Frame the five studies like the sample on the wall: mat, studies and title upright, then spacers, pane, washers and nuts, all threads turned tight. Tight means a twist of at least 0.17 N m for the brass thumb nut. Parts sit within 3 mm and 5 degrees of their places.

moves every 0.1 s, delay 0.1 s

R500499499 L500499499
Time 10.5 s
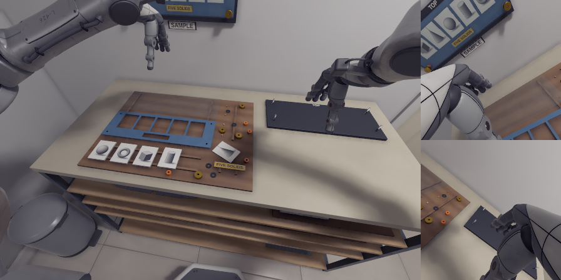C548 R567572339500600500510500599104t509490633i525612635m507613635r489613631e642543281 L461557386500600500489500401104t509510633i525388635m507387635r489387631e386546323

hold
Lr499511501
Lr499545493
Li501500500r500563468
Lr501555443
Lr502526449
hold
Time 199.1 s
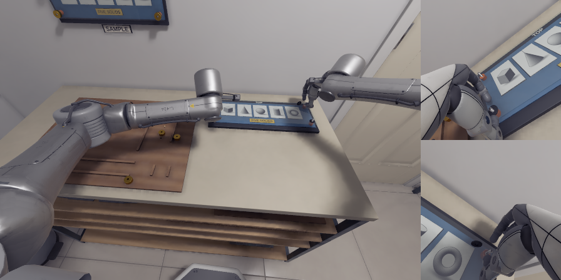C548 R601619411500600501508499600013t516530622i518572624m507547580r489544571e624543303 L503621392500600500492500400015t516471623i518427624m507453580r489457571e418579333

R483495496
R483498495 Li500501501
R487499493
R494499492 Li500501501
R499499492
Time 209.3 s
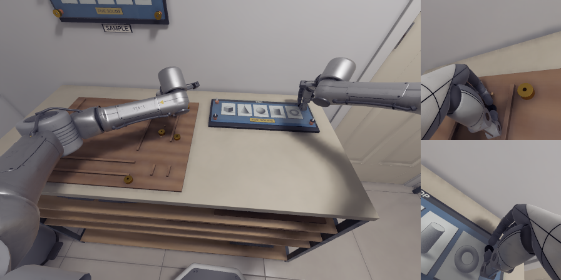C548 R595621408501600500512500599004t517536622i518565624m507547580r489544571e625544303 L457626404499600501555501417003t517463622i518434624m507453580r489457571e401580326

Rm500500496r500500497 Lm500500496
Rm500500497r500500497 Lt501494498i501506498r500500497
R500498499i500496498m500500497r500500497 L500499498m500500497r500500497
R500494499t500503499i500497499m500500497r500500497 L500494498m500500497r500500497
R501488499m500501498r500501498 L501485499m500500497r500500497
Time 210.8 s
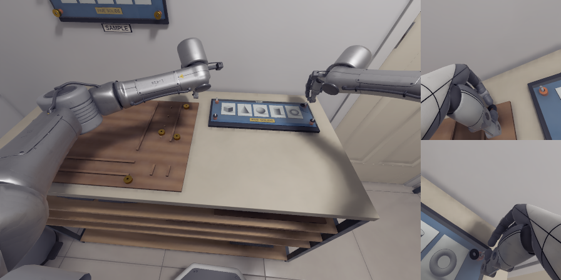C548 R602613411500600500508500600000t518539622i519563624m507547578r489544570e625540302 L485608411499600499521500402003t518462622i518434624m507452570r489455562e417568335

L543504511501517499500
Rt500499501i500501501m500500502 L529505507501512499500
Rr500500501
hold
hold
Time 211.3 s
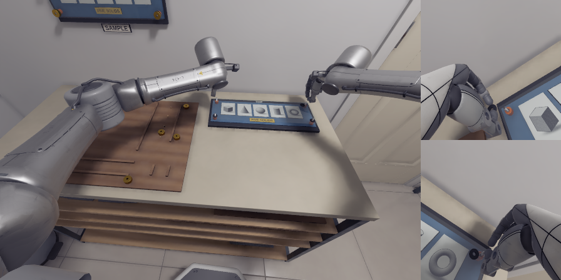C548 R602614410500600500508500600000t518539622i519563624m507547580r489544571e625540301 L502610416499600500498500400003t518462622i518434624m507452570r489455562e429568338

R496499498500499500500t499497500i499503500 L500499499500500500500
R494500497500498500500t499493500i499506500
R492500496500497500500t499490500i499509500
R492500496500496500500t499491500i499509500
R491500496500496500500
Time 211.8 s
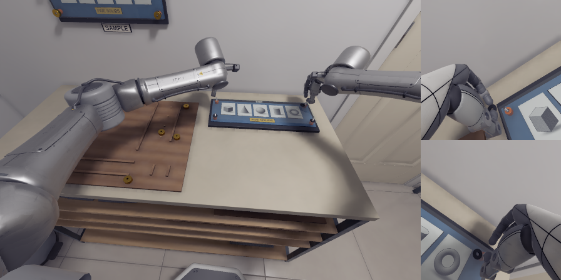C548 R600614410500600500506500600008t517533623i518568624m507547580r489544571e625540301 L502610416499600500498500400003t518462622i518434624m507452570r489455562e429568338

R492500497
R495499498500499500500
hold
hold
R499499499
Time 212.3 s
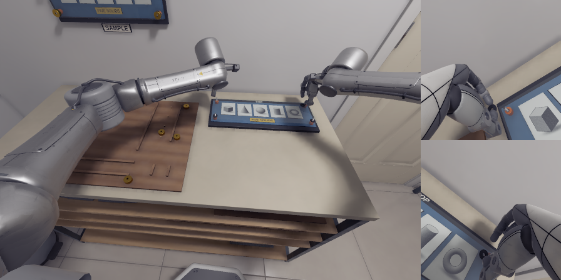C548 R598614409500600500502500600017t516528623i518574624m507547580r489544571e625540301 L502610416500600500498500400003t518462622i518434624m507452570r489455562e429568338

R499503499
R499508499
R499512499
R499513498
R499509498
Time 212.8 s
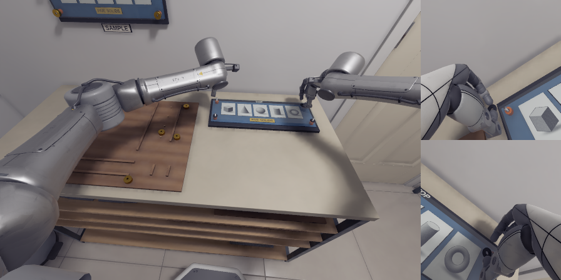C548 R598618409500600500502500600017t516528623i518574624m507547580r489544571e625542302 L502610416500600500498500400003t518462622i518434624m507452570r489455562e429568338

R499504499
R499501499
hold
Rt500502500i500498500
Rt501506500i500494500
Rt502509500i501491500
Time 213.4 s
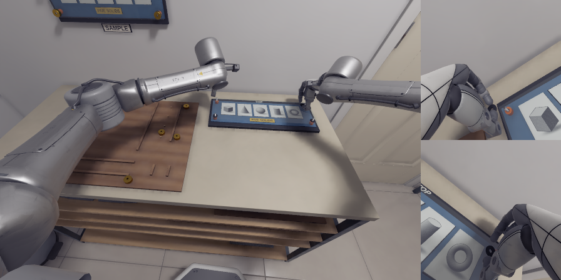C548 R598621409500600500502500600015t516529623i518573624m507547580r489544571e625544302 L502610416500600500498500400003t518462622i518434624m507452570r489455562e429568338

Rt501506500i501495500
Rt501506500i501495500
Rt500502499i500498499
Rt500505498i500495498m500500498r500500498
Rt501505498i501494498m500500496r500500497
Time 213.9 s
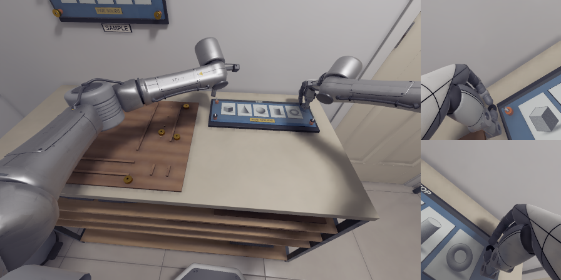C548 R598621409500600500502500600004t517537622i519566624m507547580r489544571e625544302 L502610416500600500498500400003t518462622i518434624m507452570r489455562e429568338

Rr500500497
Rm500500497r500500497
Rm500500497r500500497
Rm500500497r500500497
hold
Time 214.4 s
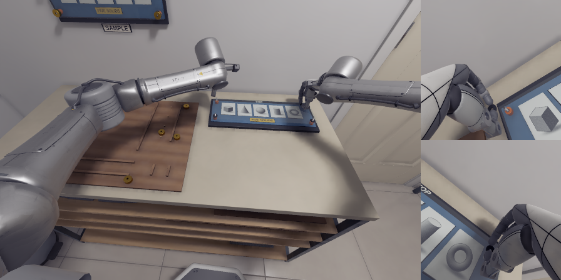C548 R598621409500600500502500600004t517537622i519566624m507547575r489544566e625544302 L502610416500600500498500400003t518462622i518434624m507452570r489455562e429568338

Rm500500497r500501497
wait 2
Rm500501498r500501498
hold
R498500499
hold
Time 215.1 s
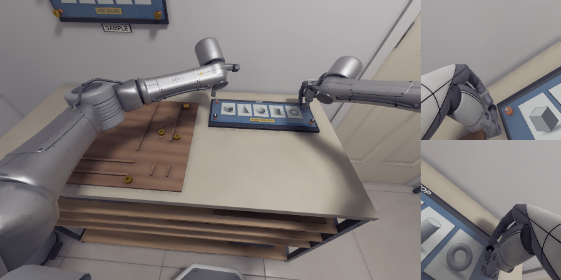C548 R598621409500600500502500600004t517536622i519565624m507548570r489545562e625544302 L502610416500600500498500400003t518462622i518434624m507452570r489455562e429568338

hold
hold
L499499499
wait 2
L500499499
R499498499 L504500501500502500500
R499497499 L508503502500504499500
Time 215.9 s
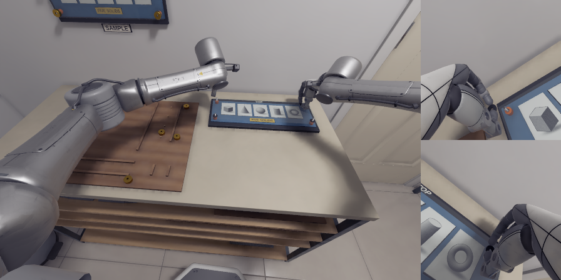C548 R597621409500600500502500600004t517536622i519565624m507548570r489545562e625544302 L503610416500600500498500400003t518462622i518434624m507452570r489455562e429568338

R499496499 L508507502500504499500
R499494498 L505510501500503500500
R499492498 L502507500
R499491499
R500487500
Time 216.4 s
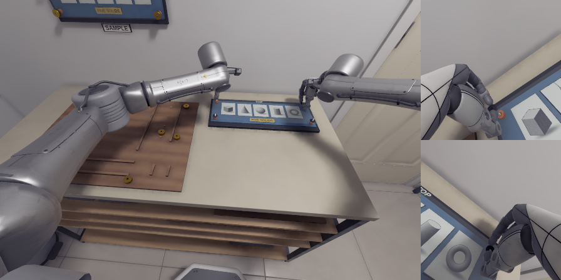C548 R597618409500600500502500600004t517536622i519565624m507548570r489545562e625543302 L506613418500600500493500400003t518462622i518434624m507452570r489455562e432570338

R502484500500501500500
R506486501500504500500
R509493502500505500500e496497503
R506497502500504500500
hold
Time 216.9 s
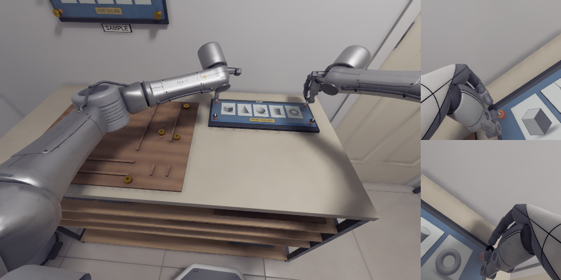C548 R601613410500600500507500600004t517536622i519565624m507548570r489545562e625540301 L506613418500600500493500400003t518462622i518434624m507452570r489455562e432570338

hold
hold
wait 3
L498499499
hold
hold
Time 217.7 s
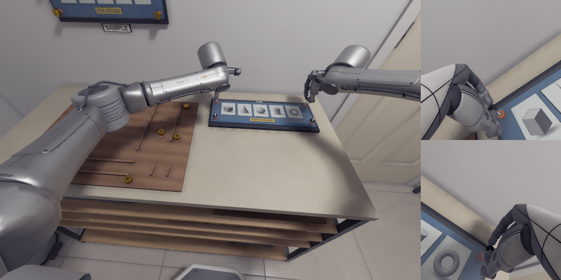C548 R601613410500600500508500600004t517536622i519565624m507548570r489545562e625540302 L505613418500600500493500400003t518462622i518434624m507452570r489455562e432570338

hold
R500501499 L499503500
R500503499501500500500 L499507500
R500504499 L500507500
R500504499 L500503499
R500503499 L499502499
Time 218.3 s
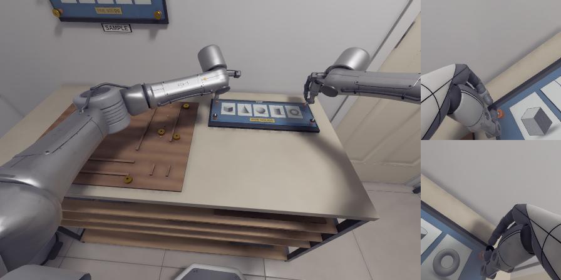C548 R601615410500600501508499600004t517536622i519565624m507548570r489545562e625541301 L506616418500600500493500400003t518462622i518434624m507452570r489455562e432571337

R499502499 L498503499
R499502499 L498503499
R499502499
R499502499 L499500499i501504498
Lt500496499i500503499m500500501r500500501
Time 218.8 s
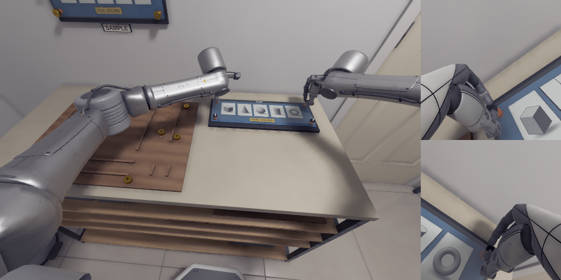C548 R601617410500600500508500600004t517536622i519565624m507548570r489545562e625542302 L506617418500600500493500400003t518462622i518434624m507452570r489455562e432572337

Lm500500502r500500502
Lm500500503
Lr500501502
R499499499
hold
hold
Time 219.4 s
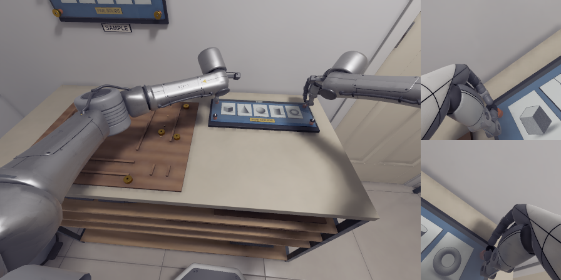C548 R601617411500600501508499600004t517536622i519565624m507548570r489545562e625542302 L506617418500600500493500400003t518462623i518433624m507452573r489456565e432572337

R499500498
L498500499
R499500499
R498501499 L499501499
R498501499 L499501499
R499500499 L499501499
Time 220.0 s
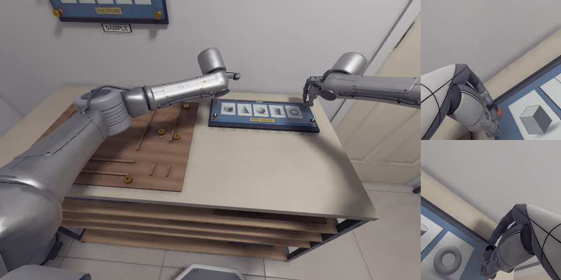C548 R601618410500600501508499600004t517536622i519565624m507548570r489545562e625543302 L505618418500600500493500400003t518462623i518433624m507452573r489456565e432572337

hold
hold
hold
R499501499 L499501499
R499503499t501504499i501496498 L499504499t500497499m500500501
R499504499t500501500i500498499 L499505499t500499500i500501500m500500501
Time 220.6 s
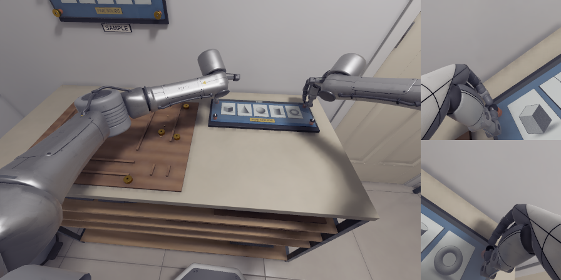C548 R601619411500600501508499600004t517536622i519565624m507548570r489545562e625543302 L505619418500600500493500400003t518462622i518433624m507452573r489456565e432573337

R499503498t500499500i500501500 L499503499t500501500i500499500m500500499
Lm500500499
Rt500499500i500502500 Lt500501500i500498500
Rt499496500i499504500m500499504r500499504 Lt500502500
Rt499494500i499506500m500500506r500499506 Lt499503500i499495501
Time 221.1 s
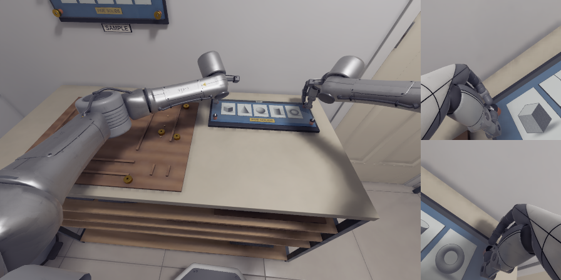C548 R601620410500600501508499600006t517535622i519567624m507548570r489545562e625544302 L505620418500600500493500400004t517463623i518433623m507452572r489456565e432574337

Rm500500507r500498507 Lt499508500i499491501m500500503r500500502
Rm500500506r500499505 L500500499i499491501m500501505r500501504
Rr500499504 Li499492500m500501506r500501505
Rm500499503
Li500501500m500500503r500500502
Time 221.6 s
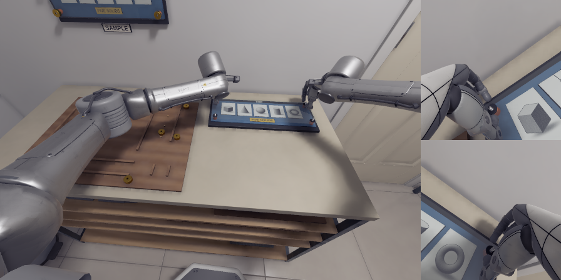C548 R601620410500600501508499600014t516530622i518572624m507547579r489543570e625544302 L505620418500600500493500400016t516470622i517424624m507453578r489457569e433574337

Li500504500r500500501
Li500505500r500500501
hold
Li500502500
R499497499 L499498499
R499493499 L499494499t500499500
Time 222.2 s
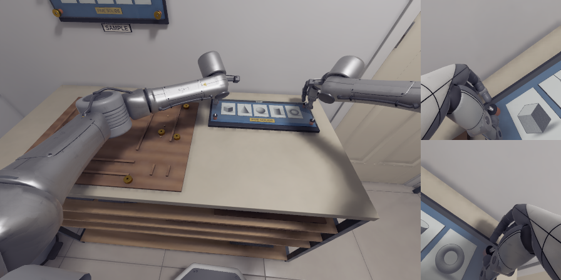C548 R601620410500600501508499600014t516530622i518572624m507546580r489543571e625544302 L505620418500600500493500400015t516471622i517427624m507453580r489457571e433574337

R499486499 L499487499
R499477499 L499477499
R499472499 L498472499e501484504
R499475499 L498476499e500485503
R498484498 L499483499
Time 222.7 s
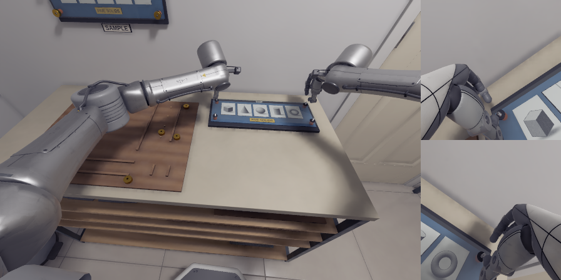C548 R601611410500600501508499600014t516530622i518572624m507546580r489543571e625540301 L505611418500600500493500400013t516470622i518428624m507453580r489457571e432569338

R499492499
R499497499 L499497499
hold
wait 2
Rt499496504i500505505m499500506
Rt497485510i501519511m499503523
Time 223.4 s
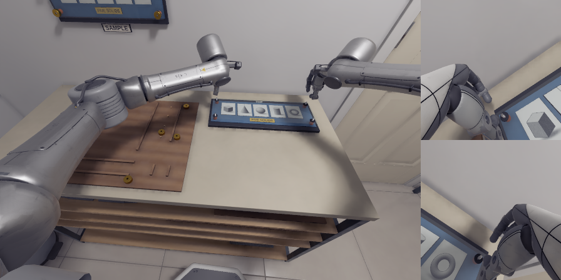C548 R601608410500600501508499600014t516530622i518572624m507546580r489543571e625538301 L505608418500600500493500400013t516470622i518428624m507453580r489457571e432567338

Rt494471511i502528511m498527546
Rt494467506i506531505m500552546
Rt496476501i506518501m501561530
Ri505507500m502536510
Ri503504499m501520501
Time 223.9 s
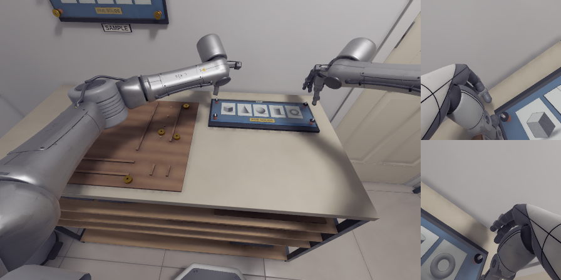C548 R601608410500600501508499600089t510495634i523608636m506593634r489543571e625538301 L505608418500600500493500400013t516470622i518428624m507453580r489457571e432567338

Rt500497499
Rt500499500m500501499
R495498497t501505501i500500499m500494500 L495499498
R488498495t502510501i500497499m500490500e496498504 L488498496
R475498491500501500500t502512500i500494499m500489500e495498505 L475498492500501499500
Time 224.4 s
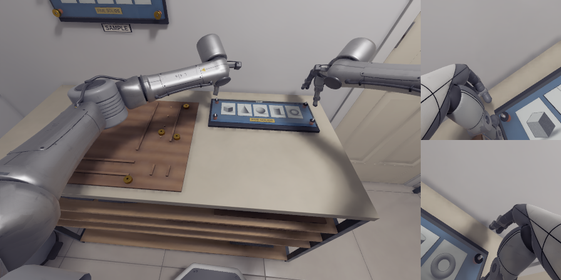C548 R600608410500600501508499600101t509492633i525608636m507609635r489543571e625538301 L505608418500600500493500400013t516470622i518428624m507453580r489457571e431567338

R461498487t502510500i500494499m500489500e494499506 L461497488500502499500
R451498484500501500500t501509500i500493499m500489500e493502507 L451497485500502500500
R448498482500501500500t502510500i500492500m500489500e491502509 L449496484500502500500
R448500482500501500500t502511500i500490500m500489500e488501511 L449497484
R448500482500501500500t502510500i500489500m500489500 L448497485499502500500
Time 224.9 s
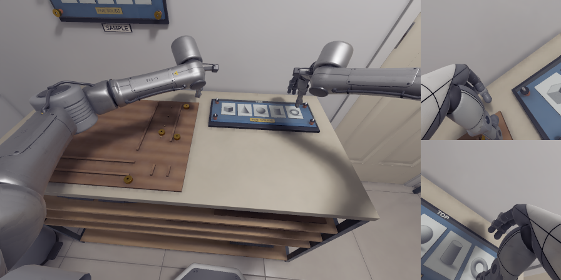C548 R581608403500600501510499600070t512508634i525597635m507591635r489543571e624537302 L485607412500600501490501401013t516470622i518428624m507453580r489457571e410568333

R449500482499502500500t502510500i500489500m500489500 L448497484499502500500
R449499483t501509500i500489500m500495500 L448496484499502500500
R449499482500501500500t501507500i500489500m500495500e478502518 L448497484e459491475
R449499482500501500500t500501500i500499500e476501518 L449497484500502500500e460488473
R449499482500501500500t500504499i500498499m500494499r500500497e473502519 L449496484500502500500
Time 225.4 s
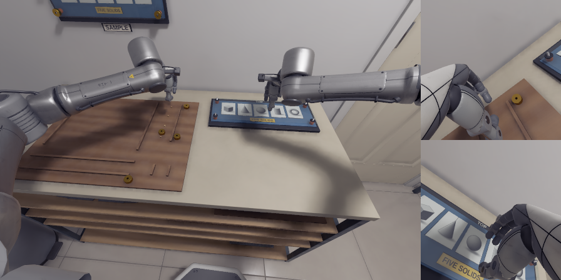C548 R554608394500600501513499599040t514523634i525580635m506578635r489543571e616537309 L458606404500600500487500401013t516470622i518428624m507453580r489457571e386566321

R449500482499502500500t500501500i500498500m500499500r500501500e471503519 L449497484499502500500
R449499482i500498500r500500501e468502519 L449497485499502500500
R449499482500501501500t500504500i500497500m500499500r500501500e467503518 L450497485
R450499482500501501500t500500501i500499500m500501500r500500501e466505517 L450496484500502500500
R450499483500502500500t500502500m500499500e461503517 L450496484
